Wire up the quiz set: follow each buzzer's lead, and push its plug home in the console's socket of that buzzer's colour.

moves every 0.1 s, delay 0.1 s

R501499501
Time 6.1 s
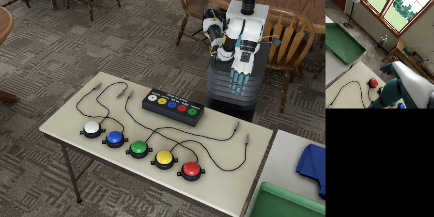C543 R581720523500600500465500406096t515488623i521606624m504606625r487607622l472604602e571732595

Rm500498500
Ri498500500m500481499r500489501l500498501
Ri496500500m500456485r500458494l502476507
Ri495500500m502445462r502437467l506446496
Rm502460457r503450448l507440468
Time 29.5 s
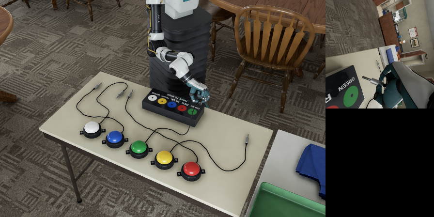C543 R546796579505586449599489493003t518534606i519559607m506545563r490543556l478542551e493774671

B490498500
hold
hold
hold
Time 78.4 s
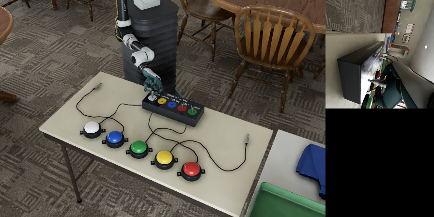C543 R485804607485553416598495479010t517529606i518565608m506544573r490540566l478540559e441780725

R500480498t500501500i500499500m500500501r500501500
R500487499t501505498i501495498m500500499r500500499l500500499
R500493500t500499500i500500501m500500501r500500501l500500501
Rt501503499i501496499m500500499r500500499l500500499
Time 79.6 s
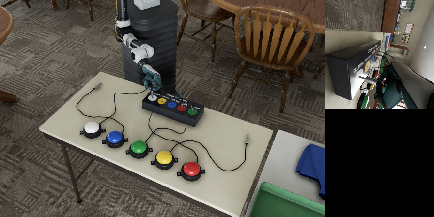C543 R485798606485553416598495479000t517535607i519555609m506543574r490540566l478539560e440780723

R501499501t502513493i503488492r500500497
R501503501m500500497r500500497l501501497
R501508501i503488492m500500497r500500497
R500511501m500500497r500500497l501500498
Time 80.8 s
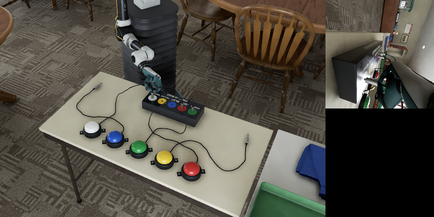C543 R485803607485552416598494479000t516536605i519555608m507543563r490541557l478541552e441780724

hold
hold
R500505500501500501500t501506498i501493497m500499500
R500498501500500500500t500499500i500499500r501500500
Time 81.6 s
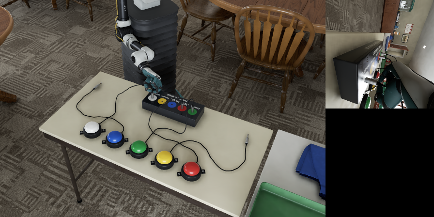C543 R485803607485552416598494479003t516533605i519558608m507544563r491542556l478542551e441780725

R496497518511499495500t501497501i499506500m500499507l501498505
R492500517515498493500t501496501i499505500m500500506l500499503
R488502515517497492500t500496500m500501505r500500502
R486503513518496492500m500501504r500500502l500500502
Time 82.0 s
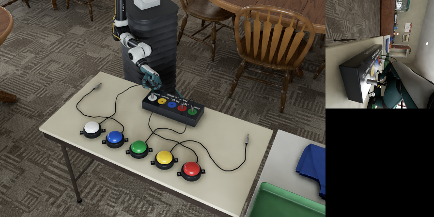C543 R483803613491565425597490480014t517526607i517568608m507543571r490541562l478539556e436780726

R484503511519497493500r500500502
R483503510519497493500r500500502
R480503509519497494500r500500502l501500502
R477505509519497495500
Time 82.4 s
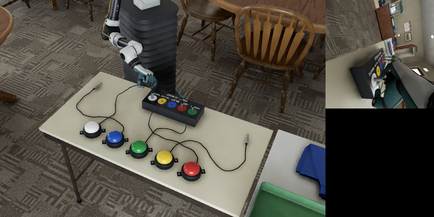C543 R477805618501582443597485481018t517524606i517570608m507544574r490541565l478539557e420776720

R473506508519499497500
R471507507520500498500l500500501
R468508507520501499500
R465508507520501499500
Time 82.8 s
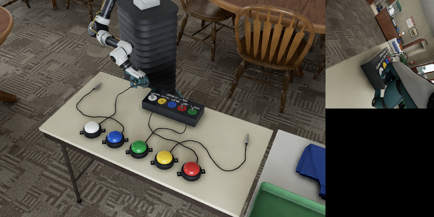C543 R467808622506594466597486479018t517524606i517570608m507544574r490541566l479539559e404767712

R462509507519503500500
R460509507519504500500
R458509507519505500500
R456507508519506500500
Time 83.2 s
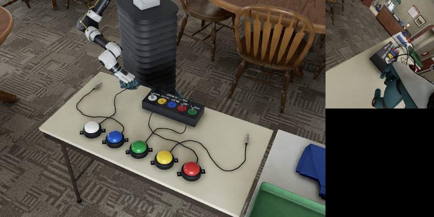C543 R451813626506599491596492472018t517524606i517570608m507544574r490541566l479539560e391755705

R455506508519507500500
R454505510519507500500
R453504511519507499500
R453503513518508498500
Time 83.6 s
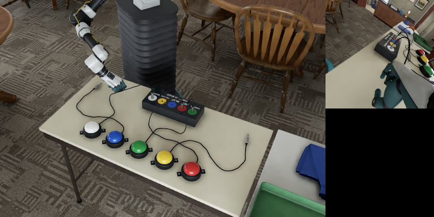C543 R433816630507598516593500462018t517524606i517570608m507544574r490541566l479539560e383744701

R453502515517509496500
R453502518516509495500
R454501521515509492500
R457501524515509491500
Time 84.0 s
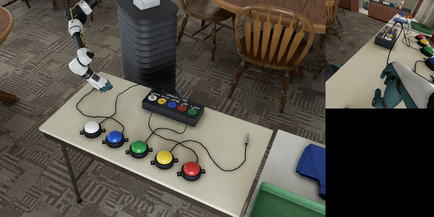C543 R415817636515592537588504452018t517524606i517570608m507544574r490541566l479539560e378735698

R465502523512508490500
R474503522509506491500
R485505517505504493500
R493506512503502496500
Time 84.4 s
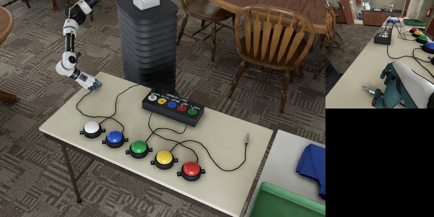C543 R402818645531583547583501444018t517524606i517570608m507544574r490541566l479539560e378734699

R499504506502500498500
hold
R501498501
hold
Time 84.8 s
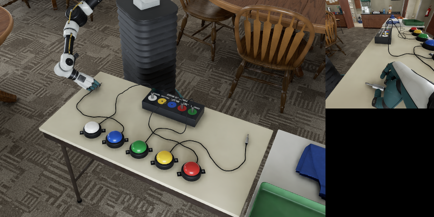C543 R401820647534581549582500443018t517524606i517570608m507544574r490541566l479539560e379737699

hold
R500504500
R500509499
R501513500
R501512501500499501500
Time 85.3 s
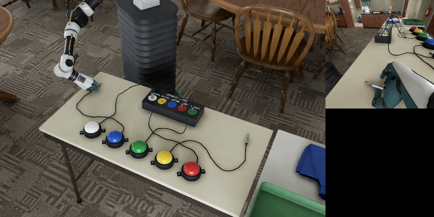C543 R400822647534581549582500443018t517524606i517570608m507544574r490541566l479539560e381739698

R501510501
R502507501i500499500
R502505501t500503499i500496498m500500499l500500499
R501503501t500501500i500499500m499500500l501500500
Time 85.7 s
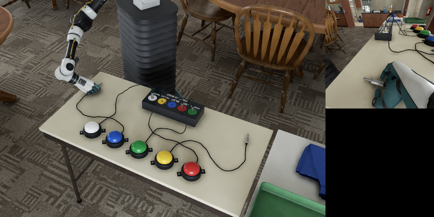C543 R400827647533581549583500444018t517524606i517569608m507544574r490541566l479539560e386744696

Rt501504499i501496499m499500500r500500499l500500499
Rt501507498i501493498m500500497r500500497l500500498
Rt501510497i502491496
Rt500502501i500496501m500500502r500500501l500500502
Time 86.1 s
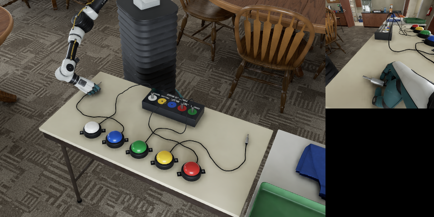C543 R400828647532581548583500444011t517528605i518564607m506544572r490541565l479539558e387744695

R501500503t500500502i500498503l500500502
Rt499496502i499501502
Rt500503499i500495498m500500499r500500499l500500499
Rt501509496i502491495m500500497r500500497l500500497
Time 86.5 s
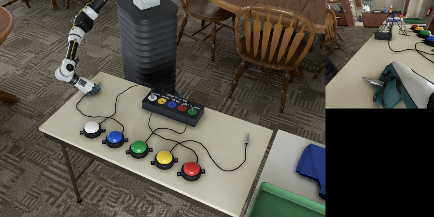C543 R400828647532581548583500444006t518531606i518560608m506543573r490540565l479539559e387744696

Rt501510496i502490496m500500497l501500497
Rt501509496m500500497r500500497
Ri501491496m500500497r500500497l501501498
Rt501509496m500500497l500500498
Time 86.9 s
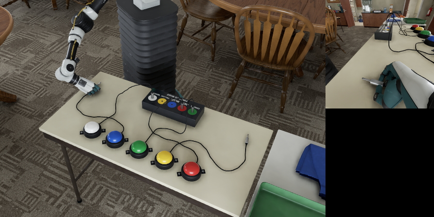C543 R401828646532581548583500444002t518533606i519558607m506543569r490540562l479539556e387744695

Rt501510496m500500497r500500497l500500498
Ri502490496m500500497l500500498
hold
R501495502i502490495m500501498r500501498l500501498
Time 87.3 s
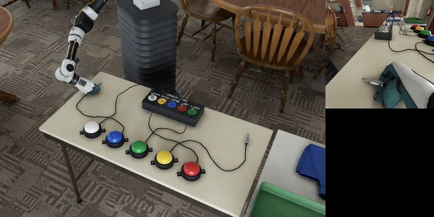C543 R400828647532581548583500444002t518534606i518558607m506543565r490540559l479540553e387744695

R501488501500500500500
R504476499499500501500
R507462496t501507497i501492497m500501499r500501499l500501499
R514452493498498501500t501504498i501495498r500501499
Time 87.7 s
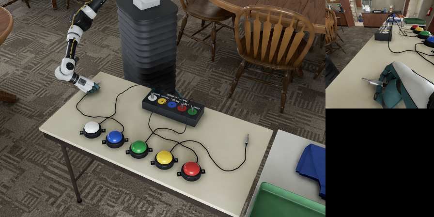C543 R400824646532582548583500444002t518534606i519558608m506544563r490541557l479541552e383741697

R522447490495495500500t501505498
R530448486492492500500t500505498r500501499
R535452484490491501500i501494497
R539456481488490501500r499501499
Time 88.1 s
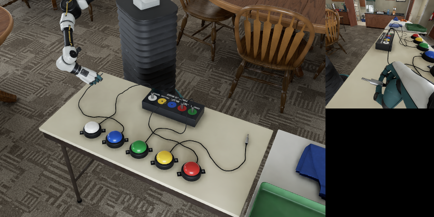C543 R408806642528585545586498449003t518533606i519558608m506545563r490542556l478541551e374721696

R542460480487489501500
R543464479485489501500
R544468479484489501500
R544471479484489500500t501506497
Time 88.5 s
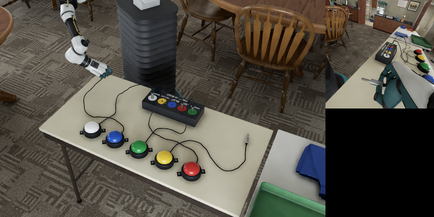C543 R423791634521592533593492463003t517533607i519558608m506545563r490543556l478542551e374707690

R544476479484490500500t501507497i501493496
R542479480484491500500t501508496i501492495
R543482480483491500500t501509496i501491495
R543483480483491500500t501510495i501490495
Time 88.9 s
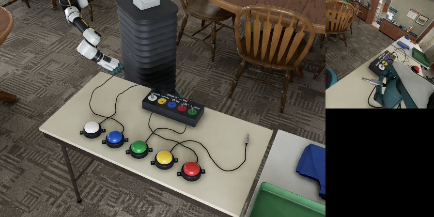C543 R439782624516597516597487479003t518533606i519558608m506545563r490543556l478542551e376718690

R544486479482491500500t501507497i501493497
R544488480481491501500t501505498i501495498
R544490480481491500500
R543492481481492500500i501495497
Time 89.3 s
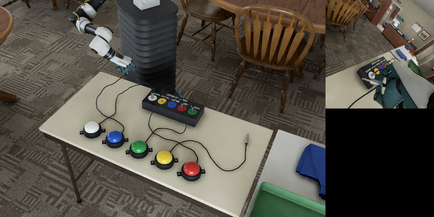C543 R456776615515599494599484495003t518533607i518558608m506545563r490543556l478542551e388738687

R542494482480493500500
R542496483480493500500
R541498484480494500500
R540501484480494500500
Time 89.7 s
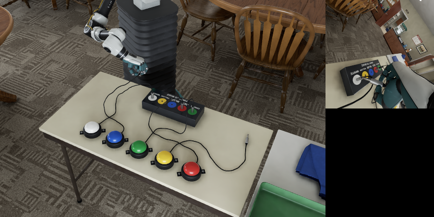C543 R472774607517594471598485509003t518533607i518558608m506545563r490543556l478542551e407752684

R539503485480495499500t500506497i501494497
R539505485479495499500t500505497i501495497
R539509486479496499500
R538512488479496499500i501494497
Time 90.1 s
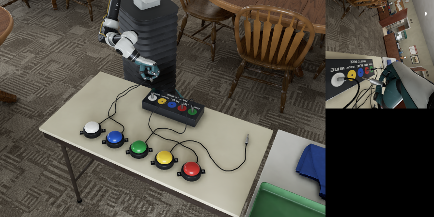C543 R488775599521583449597488520003t518533607i518558608m506545563r490543556l478542551e425761685

R537516489479497499500t499506497i501493497
R536521491479498499500t500508496i502492496
R534528494480499499500t500506497i501493497
R528532498483499499500t500507497i501492496
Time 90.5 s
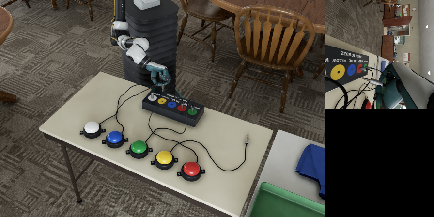C543 R503781593525566429596493527003t518534606i518558608m506545563r490543556l478542551e440767691

R521533501487499499500t500508496i501491495
R513528503492499500500t501510496
R508523505496500500500t500506497i501493497
R504514504t500505498i501495498
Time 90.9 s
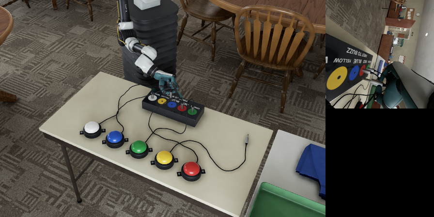C543 R512793592526551418596498529003t517534606i518558608m506545563r490543556l478542551e448771697

R502506503
hold
Ri501494497
hold
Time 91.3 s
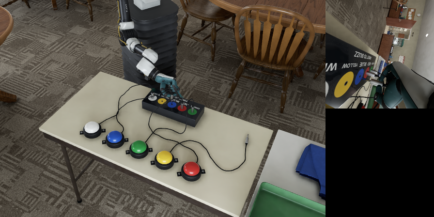C543 R513798593526550418596498529003t517533607i518558608m506545563r490543556l478542551e449771698

hold
hold
R500497502
hold
hold
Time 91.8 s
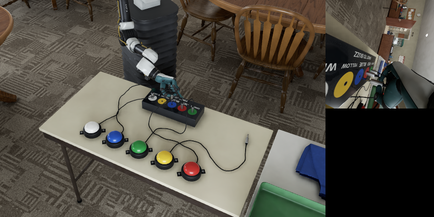C543 R513797593526550418596498529003t517533607i518558608m506545563r490543556l478542551e449771698

hold
R500500502502500500500
R501503502504500500500
R501504502
R501503502
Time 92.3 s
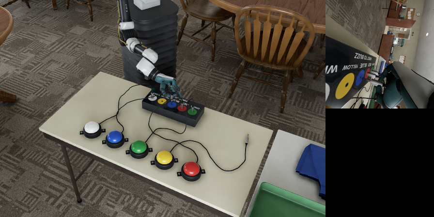C543 R513799593526553419596497529003t517533607i518558608m506545563r490543556l478542551e449771698

R500503502
R500503501
R500503501
R500502501
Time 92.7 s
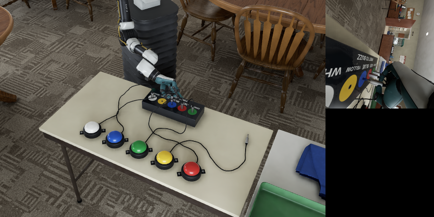C543 R513801593526553420596497529003t517533607i518558608m506545563r490543556l478542551e449771698

hold
hold
hold
R500500501
R500503501t500506497i501493496
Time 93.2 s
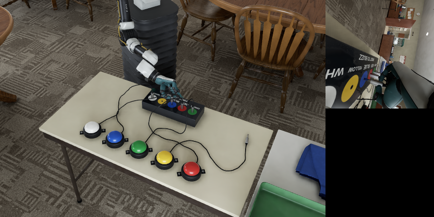C543 R513801593526553419596497529003t517533607i518558608m506545563r490543556l478542551e449771698

R500505501
R500505501
R500505501
R500505501t501508496i502492495
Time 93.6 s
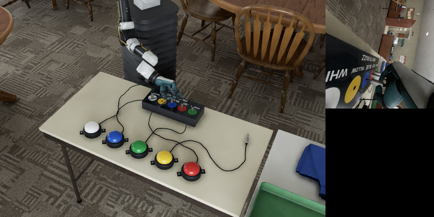C543 R513803593526553419596497529003t517534606i518558608m506545563r490543556l478542551e449771697

R500505501t502509496i502490495
R500503501t501507497i501492496
Rt500502499i500497499
Rt500499500i500501500
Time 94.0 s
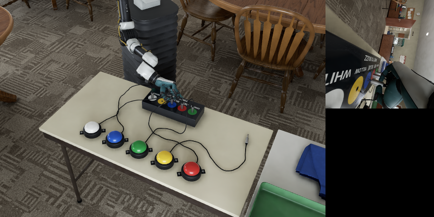C543 R513805593526553419596497529003t517534606i518558608m506545563r490543556l478542551e449771697

Rt500496501i500503500
Rt500494501i500505500
Rt500495500
Rt500499499i499504499m500499502r500499501l500499501
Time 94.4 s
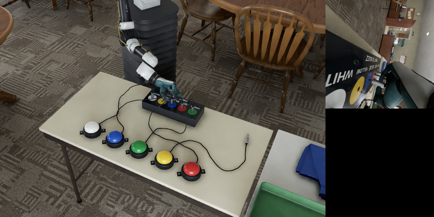C543 R513805593526553420596497529010t516529607i518562608m506545563r490543556l478542551e449771697

Rm500499505r501497503
R500497502t501501500m500500506r500498506l500499504
R501491501t501501500m500500506
R501484499t501501500m500499507r500500507l501499507
